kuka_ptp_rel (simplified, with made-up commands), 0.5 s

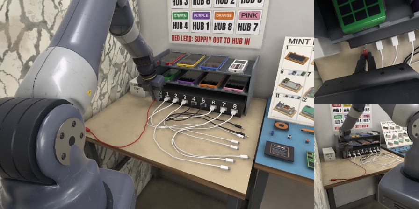R joints 8 64 65 -10 35 24, 673 -106 36, 27 -13 -95, -42 -91 1, 10. Torso joints 520. Base. Camera -161 -204 471, 87 10 -49, 7 -100 -7

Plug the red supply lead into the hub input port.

PTP_REL {A1 0.47, A2 1.47, A3 -3.34, A4 0.65, A5 1.80, A6 -1.14}
GRIP(0.0)
